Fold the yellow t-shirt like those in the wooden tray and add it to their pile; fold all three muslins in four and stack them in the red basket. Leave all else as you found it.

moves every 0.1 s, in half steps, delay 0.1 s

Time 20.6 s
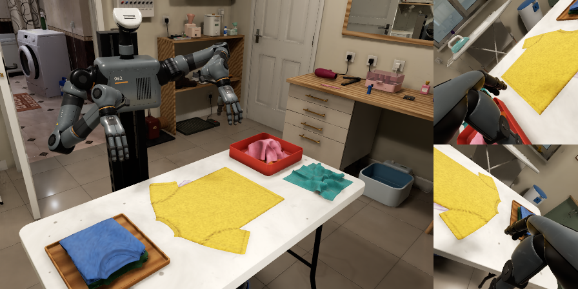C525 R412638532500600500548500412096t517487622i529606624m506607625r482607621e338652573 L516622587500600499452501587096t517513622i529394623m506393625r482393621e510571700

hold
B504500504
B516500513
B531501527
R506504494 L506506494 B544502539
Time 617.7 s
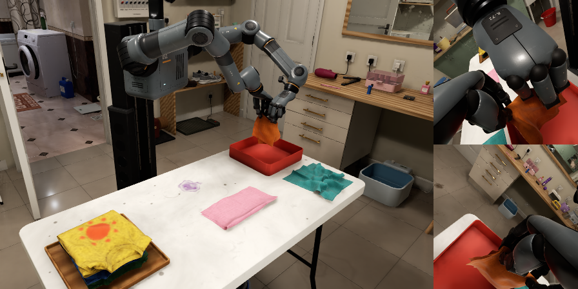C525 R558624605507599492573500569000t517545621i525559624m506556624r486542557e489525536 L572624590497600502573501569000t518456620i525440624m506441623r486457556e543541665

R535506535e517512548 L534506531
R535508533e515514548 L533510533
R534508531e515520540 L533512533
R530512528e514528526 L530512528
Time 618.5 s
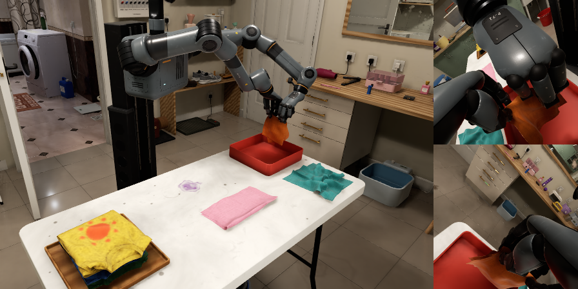C525 R572628617507599493573500569000t517545621i525559624m506556624r486542557e495533551 L585629603497600503573500568000t518456620i525440624m506441623r486457556e544547664

R504520504e506528494 L504520504
R502524502e506532492 L502522502
R502526502e506534492 L502526502
R500526502 L502526502
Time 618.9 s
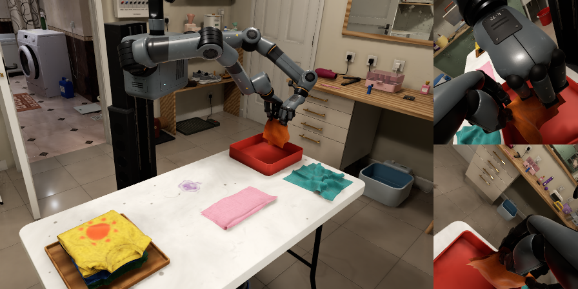C525 R573633618507599492573500568000t517545621i525559624m506556624r486542557e497540550 L586633604497600503573500568000t518456620i525440624m506441623r486457556e545550663

R500524502 L500524500
R498524500 L498524498500500498500
R496522498502500498500 L496522498502500496500
R496520494 L494522496
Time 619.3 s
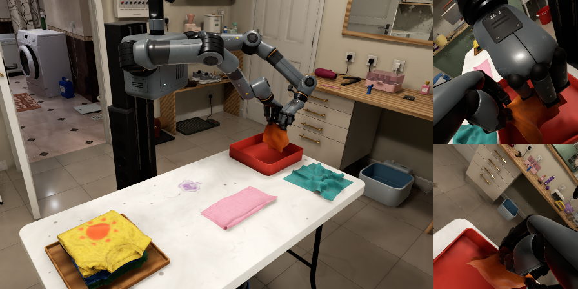C525 R573638618507599492573500568000t517545621i525559624m506556624r486542557e497545550 L586639604498600503573500568000t518456620i525440624m506441623r486457556e545553662

R494520492502500498500 L492522494502500498500
R492522494502500498500 L492520492502500498500
R490522494504498496500 L492520492502500498500
R490520492 L490520492502500498500
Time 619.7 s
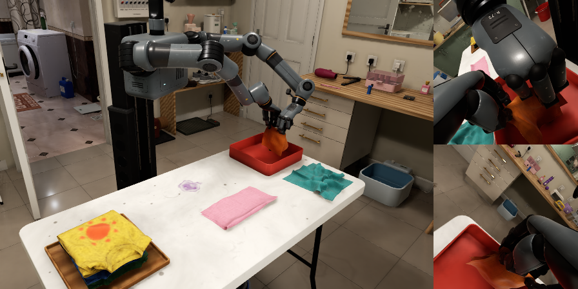C525 R572643617509599494573498568000t517545621i525559624m506556624r486542557e497550546 L585643603500600504573497568000t518456620i525440624m506441623r486457556e545555661

R490520490504500498500 L490520492502500496500
R490518492504500496500 L490518492504500496500
R490518492 L490518492504500496500
R490520492502500496500 L490518490502500496500
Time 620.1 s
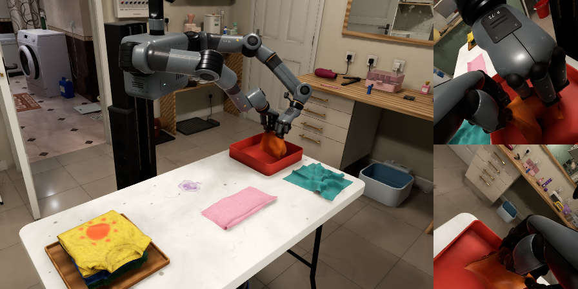C525 R570647615511599496572494569000t517545621i525559624m506556624r486542557e496557540 L583648601502600507573494568000t518456620i525440624m506441623r486457556e545556660

R488520492504500496500 L488520490502500496500
R488520490504500496500 L488518490504500496500
R488520488504498496500 L488518488504500496500
R486520488504498496500 L488520488504500496500
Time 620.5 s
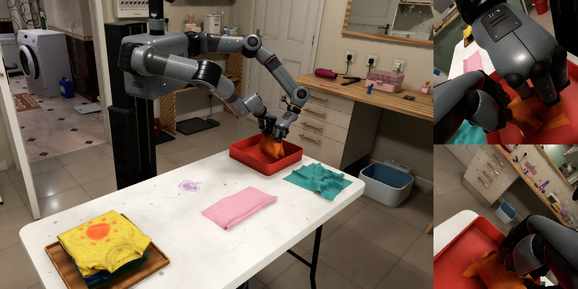C525 R568651614514599498572491569000t517545621i525559624m506556624r486542557e494565534 L581652599504599509573491568000t518456620i525440624m506441623r486457556e545556659

R486520490504500496500 L486522488504500496500e500514496
R486522488506500496500 L486522488504500496500
R486522488506498496500 L486522488504500494500
R484522488506498494500 L484520486504500494500
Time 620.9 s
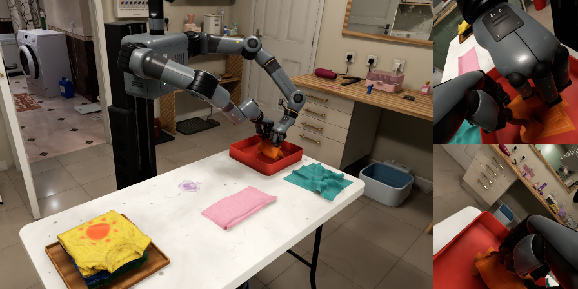C525 R565656611517599502572486569000t517545621i525559624m506556624r486542557e491573529 L578656597507599512572486568000t518456620i525440624m506441623r486457556e545559657

R484522486504500494500 L484520486504500494500
R484520488504500494500 L486520488504502494500
R486518488504498496500 L486518488504502496500
R488516490506498496500 L488516488504500496500
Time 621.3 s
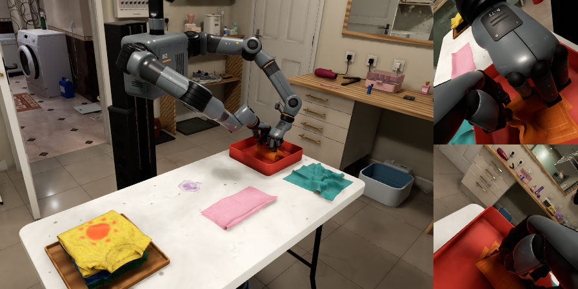C525 R562661608521598505570481569000t517545621i525559624m506556624r486542557e485582524 L575661594512598515572481567000t518456620i525440624m506441623r486457556e545559655

R488516490504500496500 L488514488504500496500
R488516488504500496500 L488514490504500496500
R488514490504500496500 L488514490504500496500
R488514490504500496500 L488514490504500496500
